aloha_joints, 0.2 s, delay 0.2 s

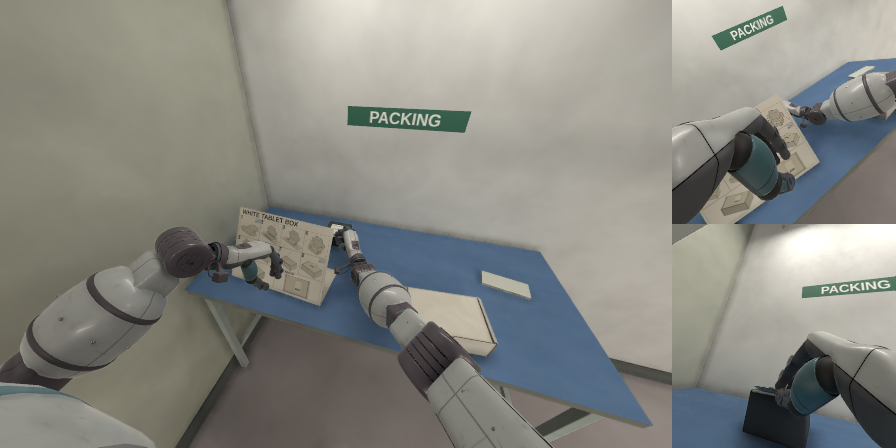R joints 59 -9 -56 26 42 29 18, 924 250 888, 63 64 -45, 58 0 81, 0, tips 22 49 152, 30 64 154, 6 70 155. L joints -2 53 13 133 57 -66 17, 498 336 1039, 10 -18 -98, -96 25 -15, 24, tips 21 -36 153, 30 -80 154, 6 -81 154. Torso joints 554. Base. Head 17 36. Camera 131 25 1551, 78 23 -58, 29 -96 0
[-0.029, 0.927, 0.220, 2.323, 0.991, -1.159, 0.296, 0.20, 0.021, -0.036, 0.153, 0.030, -0.080, 0.154, 0.006, -0.081, 0.154, 1.027, -0.157, -0.985, 0.460, 0.727, 0.500, 0.318, 0.00, 0.022, 0.049, 0.152, 0.030, 0.064, 0.154, 0.006, 0.070, 0.155, 0.554, 0.000, 0.000, 0.000, 0.289, 0.620]

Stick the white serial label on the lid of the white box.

[-0.028, 0.927, 0.221, 2.324, 0.991, -1.160, 0.296, 0.20, 0.021, -0.036, 0.153, 0.030, -0.080, 0.154, 0.005, -0.081, 0.154, 1.032, -0.143, -1.020, 0.484, 0.788, 0.492, 0.288, 0.00, 0.023, 0.061, 0.148, 0.030, 0.054, 0.150, 0.006, 0.064, 0.152, 0.554, 0.000, 0.000, 0.000, 0.289, 0.620]
